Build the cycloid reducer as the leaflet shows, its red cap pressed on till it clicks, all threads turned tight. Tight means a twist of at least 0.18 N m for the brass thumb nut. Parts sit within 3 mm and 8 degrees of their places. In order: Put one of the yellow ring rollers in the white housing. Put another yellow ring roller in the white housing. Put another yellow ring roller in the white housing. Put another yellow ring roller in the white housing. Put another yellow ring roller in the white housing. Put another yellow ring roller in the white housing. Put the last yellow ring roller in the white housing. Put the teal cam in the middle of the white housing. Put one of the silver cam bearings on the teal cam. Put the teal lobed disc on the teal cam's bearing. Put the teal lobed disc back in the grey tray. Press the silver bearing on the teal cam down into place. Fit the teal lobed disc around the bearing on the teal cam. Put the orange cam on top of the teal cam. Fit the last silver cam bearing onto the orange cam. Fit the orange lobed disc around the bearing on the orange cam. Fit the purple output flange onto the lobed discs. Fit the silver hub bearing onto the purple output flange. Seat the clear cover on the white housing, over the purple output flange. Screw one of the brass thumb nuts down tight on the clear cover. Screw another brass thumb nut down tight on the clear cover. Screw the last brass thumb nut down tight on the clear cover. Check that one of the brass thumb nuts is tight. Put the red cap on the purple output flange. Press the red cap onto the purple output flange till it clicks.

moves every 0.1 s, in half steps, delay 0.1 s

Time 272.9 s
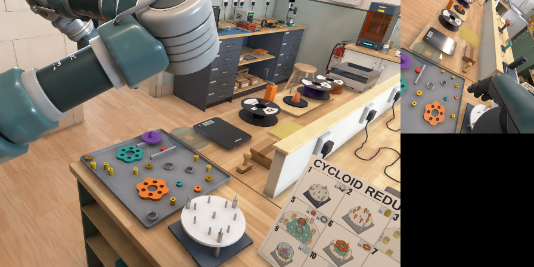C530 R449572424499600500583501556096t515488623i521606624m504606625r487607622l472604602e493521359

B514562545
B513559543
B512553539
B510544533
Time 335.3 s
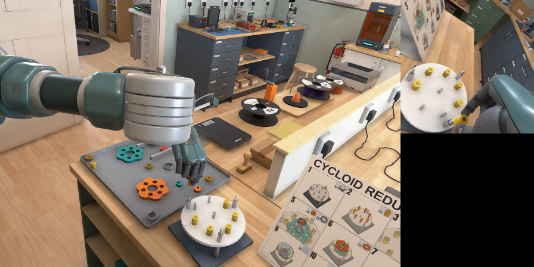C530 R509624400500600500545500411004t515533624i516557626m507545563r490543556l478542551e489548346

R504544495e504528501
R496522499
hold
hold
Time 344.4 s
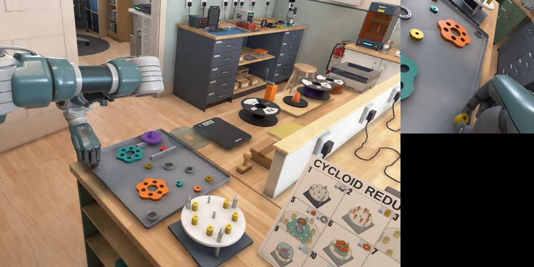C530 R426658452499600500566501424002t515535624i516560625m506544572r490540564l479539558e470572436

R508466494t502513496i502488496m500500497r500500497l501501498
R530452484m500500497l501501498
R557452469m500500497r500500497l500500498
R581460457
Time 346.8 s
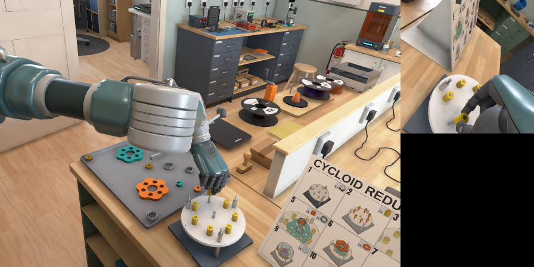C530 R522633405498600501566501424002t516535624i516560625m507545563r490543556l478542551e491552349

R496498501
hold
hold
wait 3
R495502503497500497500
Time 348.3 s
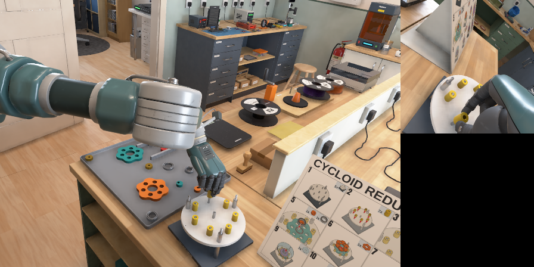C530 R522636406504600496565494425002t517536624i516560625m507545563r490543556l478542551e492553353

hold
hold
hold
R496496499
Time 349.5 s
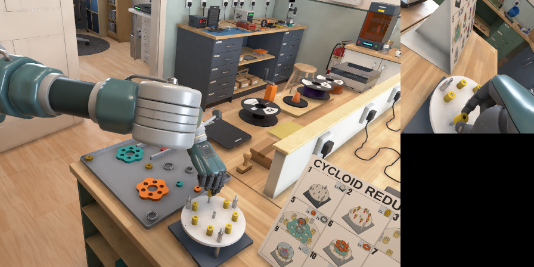C530 R522634405504600496565495425002t517535624i516560625m507545563r490543556l478542551e492553352

R494498498502500499500
R494498498505500497500
R494500498503500497500
R496504499
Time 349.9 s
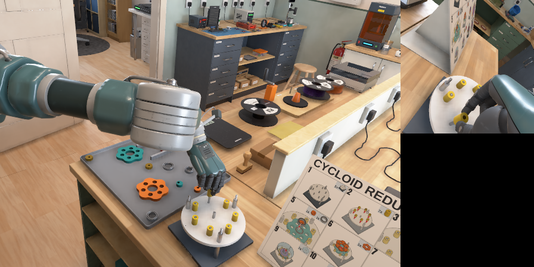C530 R522634405505600498565495425002t516535624i516560625m507545563r490543556l478542551e491553351

R498510499
R498512499
R496508499
hold
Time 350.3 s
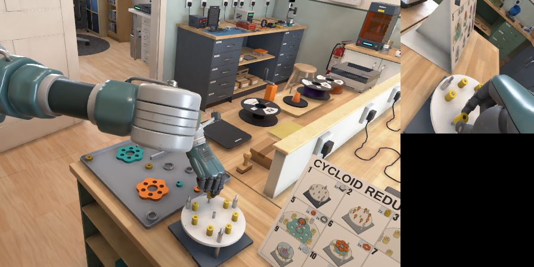C530 R522636405505600498565495424002t516535624i516560625m507545563r490543556l478542551e492554351

hold
R498506501
R498514501
R498518499
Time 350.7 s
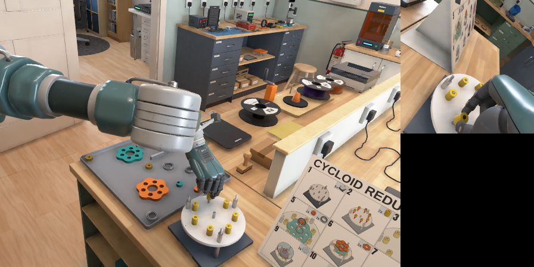C530 R521637405505600498565495424002t516535624i516560625m507545563r490543556l478542551e492554352

R498516499
R498512499
R498508501
hold
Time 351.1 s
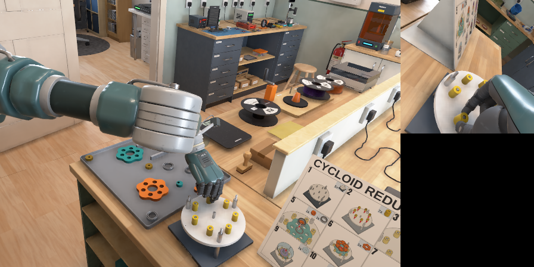C530 R522641405505600498565495425002t516535624i516560625m507545563r490543556l478542551e492555353

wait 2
Rt501506498i501493498
Rt499500500i500499500
R496496499t500499500i500501500
Rt500498500i500502500
Rt500498500i500502500
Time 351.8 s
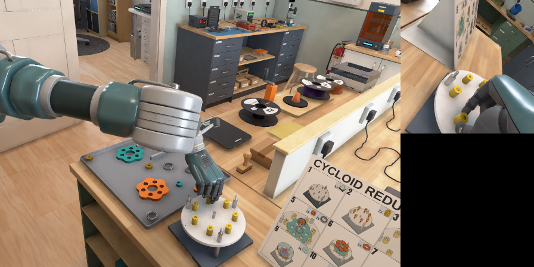C530 R522641405505600498565495424005t516534624i516562626m507545563r490543556l478542551e492555353

Rt500497500i500502500
Rt500491500i500508500m500499504r500498504l500499503
Rt499491500i499508500
Rt499493500m500500506r500498507l501498506
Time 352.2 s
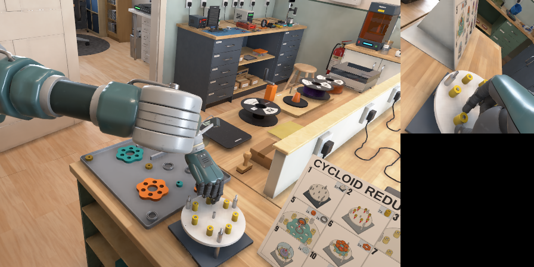C530 R522641405505600498565495425013t516528624i516567626m507544565r490542558l478541552e492555353

Rm500500506
Rt500498500m500500506l500500503
Rm500500502r500500502l500500502
Rm500500502r500500502l500500502
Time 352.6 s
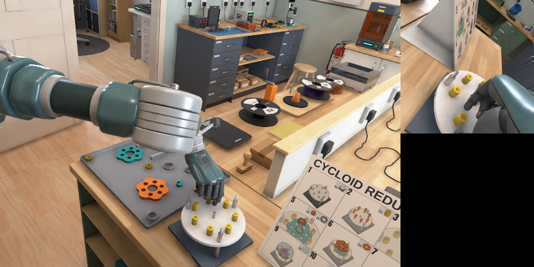C530 R522641405505600498565495424020t515523624i515571626m507544572r490541563l478540557e492555353

Rm500500502r500500502
R494488505
R490472512
R480470532502502501500
R464482558501504502500
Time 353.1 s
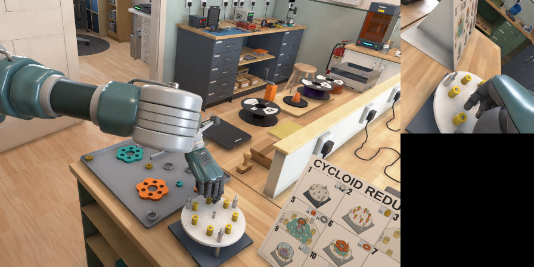C530 R521638406505600498565495424020t515523624i515571626m507544574r490541565l478540559e492555353

R454500578501506502500
R450514587501506502500
R450520585501506504500
R449522583501506504500
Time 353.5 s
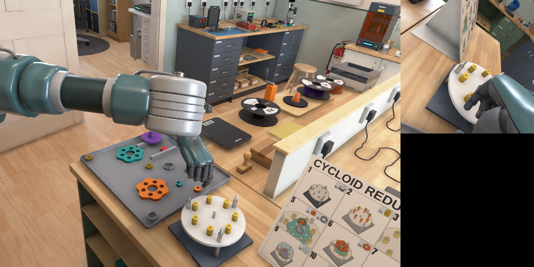C530 R513638420504600499563497422020t515523624i515571626m507544574r490541565l478540559e495555366

R452530578503506503500
R459546569503504503500
R469554549501504502500
R482554526
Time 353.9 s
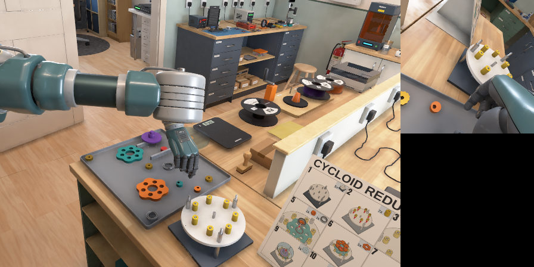C530 R503645437501600500560500420020t515522624i515571626m507544574r490541565l478540559e495560384

R491540510
hold
R498502499
R498498499
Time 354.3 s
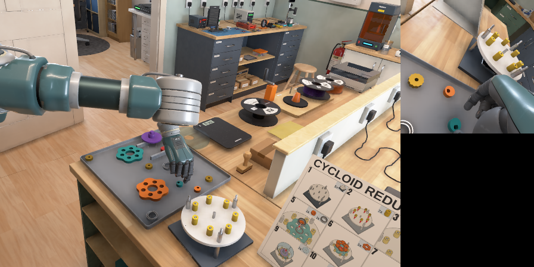C530 R501653440500600500559500419020t515522624i515571626m507544574r490541565l478540559e494565390

hold
R496508501502500501500
R492524500
R492534498
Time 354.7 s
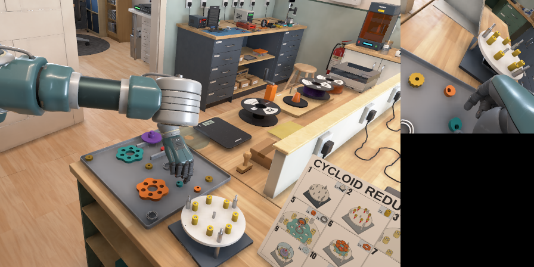C530 R501654440500600501559501419020t515522624i515571626m507544574r490541565l478540559e494565390

R494532498
R496522499
R498510501
hold
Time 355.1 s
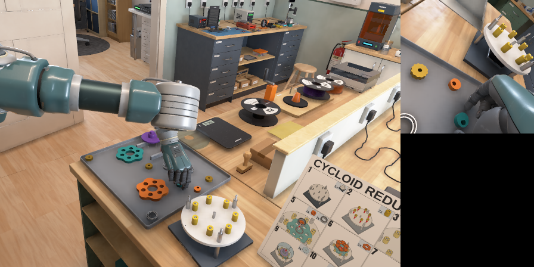C530 R500660440500600501559501419020t515522624i515571626m507544574r490541565l478540559e494569391

hold
Rt500502500i500496500
Rt500504500i500494500
hold
Rt500504500i501493499
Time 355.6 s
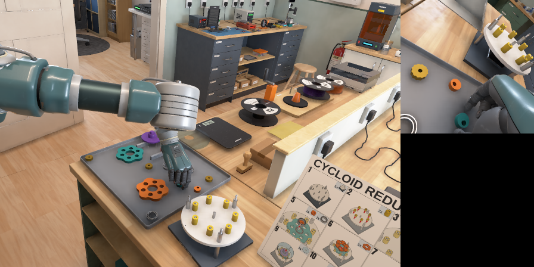C530 R501660440500600501558501419017t515525624i515569626m507544574r490541565l478540559e494569391

Rt500503500i501493499
Rt500503500i501494500
Rt500503500i500496500
Rt499504500i500495500
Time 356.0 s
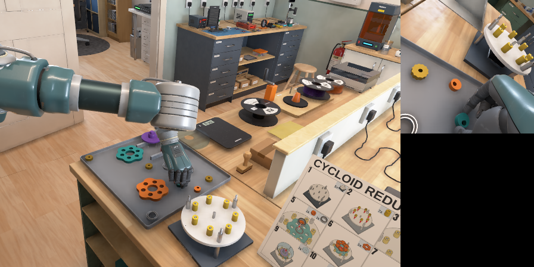C530 R501660440500600501559501419011t515528624i516564626m507544574r490541565l478540559e494569391

Rt500503499i500496498
Rt501508498i502490497m500500498r500500498l501500498
Rt502514496i503485495m500500497r500500497
Rt501515495l501500497
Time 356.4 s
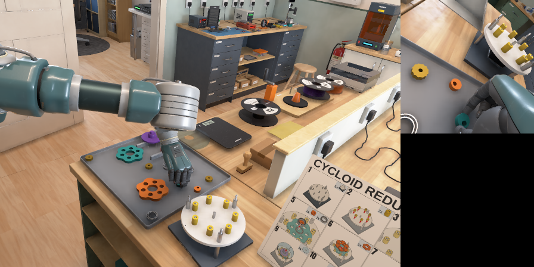C530 R501660440500600501559501419009t515529624i516562625m507544573r490541564l479540558e494569391

R496496499t502516495i502486495m500500497r500500497
R500474494m500500497r500500497l500500498
R506448487502504499500t502512497i501488496m500500497l500500498
R514428467502510499500t501507499i500492498m500500497r500500497l500500498e510458453
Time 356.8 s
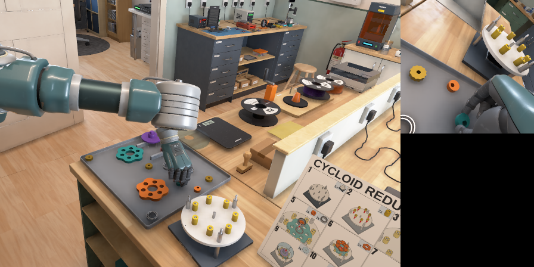C530 R500659440500600501559501419008t515530624i516561625m507544569r490541561l479540556e494568390

R523426442500516500500t501506499i500494499m500500497l500501498
R535434423499522502500t501508498i501493498m500500497r500501498l500501498
R542446412499526502500t501510497i501491497m500500497r500501498l500501498
R544452407498528499500t501508498i501493498
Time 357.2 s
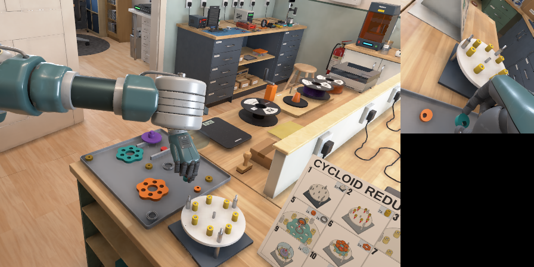C530 R507643427500600502548502412009t515529624i515561625m507544565r490541558l479541553e496560377

R545454405498528499500t501507498i501494498r499501499l500501499
R545454405498528499500i501493498
R545456403500528500500i501493498
R545466403498528499500r500501500
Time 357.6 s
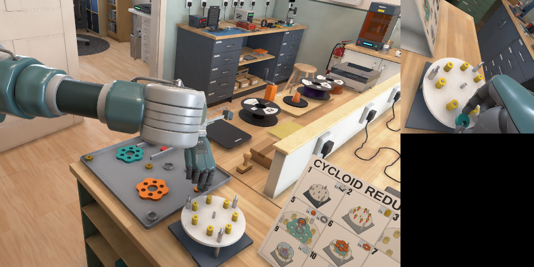C530 R517634407500600501529501404009t515529624i515562625m507544564r490542557l478542552e494556358

R541484408498526499500
R529514436498518499500
R514538467500510500500e496504493
R503532488m500500501e501504502
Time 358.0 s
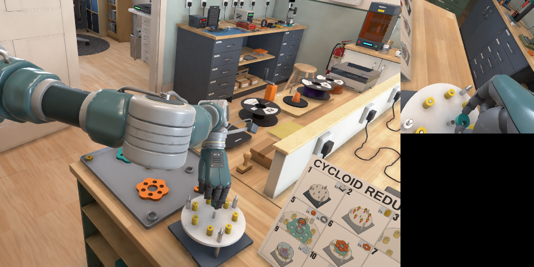C530 R525633391500600501514501401009t515529624i515562625m507544564r490543557l478542552e490556346

R500510500e500502500
Re500502500
hold
hold
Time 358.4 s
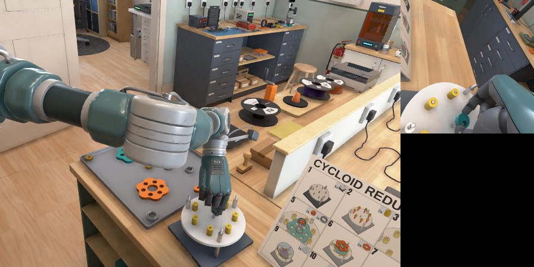C530 R526636390500600501513501401009t515529624i515562625m507544565r490543557l478542552e490557346

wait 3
R498504499497504497500
R500510500493510494500
R500510500
R498508501
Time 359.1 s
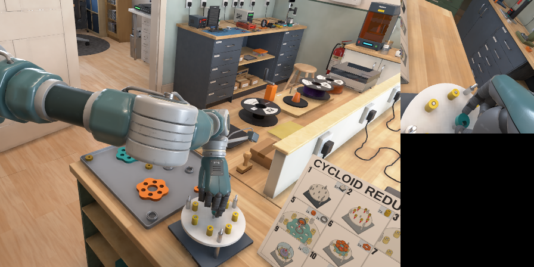C530 R526638390502600498509498400009t515529624i515562625m507544565r490543557l478542552e491557348

R496508499
R496508499
hold
hold
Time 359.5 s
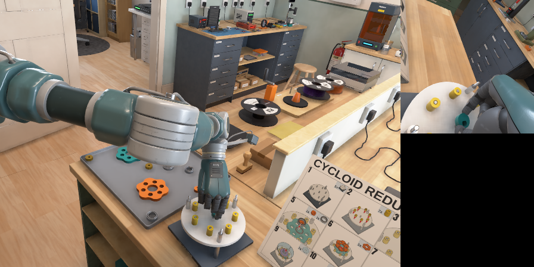C530 R526639390502600498509498400009t515529624i515562625m507544565r490543557l478542552e491558349

hold
R496510499
R496522499
R498520501
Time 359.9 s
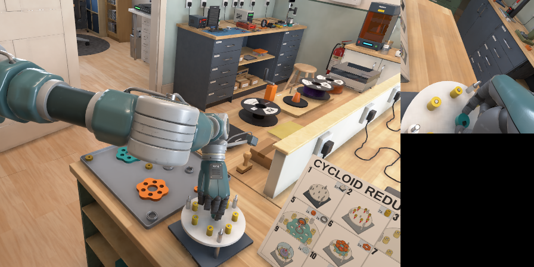C530 R526641390502600498509498400009t515529624i515562625m507544565r490543557l478542552e491558349

R498510501
hold
hold
Rt501505499i501494499
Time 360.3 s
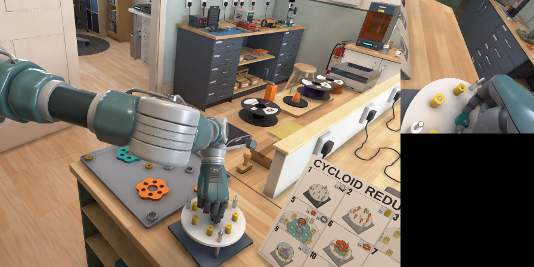C530 R526643391502600498509498400009t515529624i515562625m507544565r490543557l478542552e491559350

Rt500502500i500498500
Rt500499500i500501500
Rt500499500
Rt500498500i500502500
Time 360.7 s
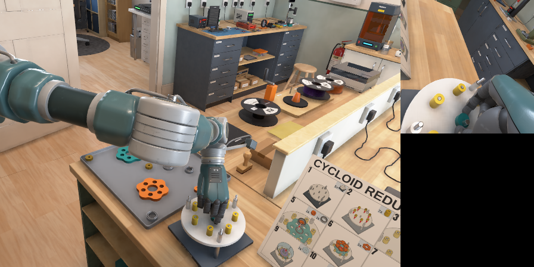C530 R526643390502600498509498400010t515529624i515563626m507544565r490543557l478542552e491559350

Rt500497500i500502500
Rt500493500i500507500m500500501r500499501l500499501
Rt500486500i500512500m500501503r500498503l501498503
Rt500485500m500500504r500497504l500499502
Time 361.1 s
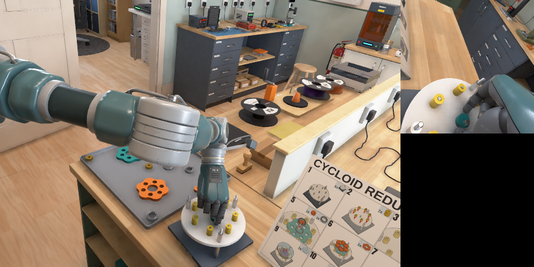C530 R526643390502600498509498400017t515524624i515568626m507544565r490542558l478541552e491559350

Rt500487500m499500506r500499506l501499506
Rt500492500m499500505r500500505
Rm500499505
Rm500499503r500500502l500500502
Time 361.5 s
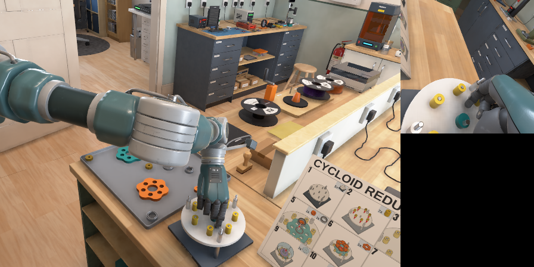C530 R526643391502600498509498400035t515510624i515577626m506544572r490540564l479539558e491559350

Rt499500500
R496492501t500502500r500500501
R494472505500498500500t500503500
R494452515500494500500t500505501
